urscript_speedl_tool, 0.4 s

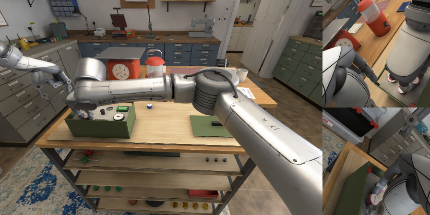R -305 355 425, 2 98 18, -95 -3 30, 11, tips 16 33 134, 17 71 136, 7 48 67, -11 46 60. L -380 257 436, 0 100 0, -52 0 -85, 32, tips 13 -18 134, 16 -84 135, 7 -47 80, -11 -43 72. Base. Head 3 36. Camera 1301, 0 59 81, 100 0 0

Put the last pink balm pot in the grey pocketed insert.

speedl(in_tool([-0.002, -0.001, -0.007, 0.00, 0.00, 0.00]), a=5) # right
rq_move(213) # right
set_thumb([-0.002, -0.012, 0.000]) # right
set_index([0.000, 0.004, 0.000]) # right
set_middle([0.000, 0.000, 0.003]) # right
set_ring([0.000, 0.000, 0.000]) # right
speedl(in_tool([0.000, 0.000, 0.000, 0.00, 0.00, 0.00]), a=5) # left
rq_move(177) # left
set_thumb([0.000, 0.000, 0.000]) # left
set_index([0.000, 0.000, 0.000]) # left
set_middle([0.000, 0.000, 0.000]) # left
set_ring([0.000, 0.000, 0.000]) # left
set_base([0.000, 0.000, 0.000])
set_head([0.00, 0.00])
